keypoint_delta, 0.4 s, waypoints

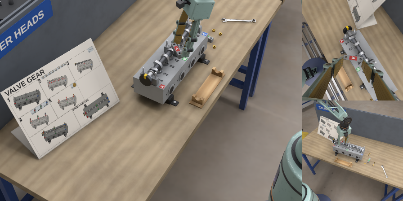R 121 1198 1384, -22 97 -9, -35 0 94, 73. Camera 1438, 0 74 67, 100 0 0

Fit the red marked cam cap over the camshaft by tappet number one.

R410503470539496499479497436
